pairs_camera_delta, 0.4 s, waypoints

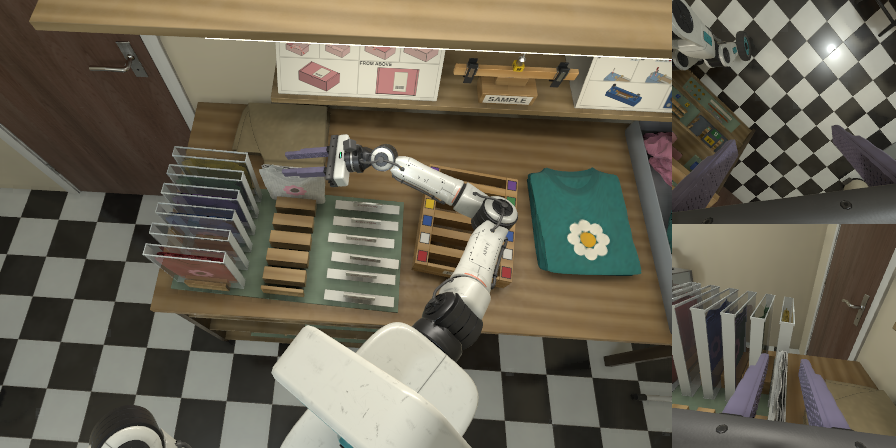R -125 -160 1170, -95 2 32, 11 -92 38, 42. L -446 614 743, -2 30 95, -62 75 -24, 128. Base. Camera 1253, -1 -39 -92

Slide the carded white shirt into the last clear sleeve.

R: position x=+0 y=+0 z=+0 rotation rx=+0.0 ry=-0.1 rz=+0.0 grip=-38 | L: position x=+0 y=+0 z=+0
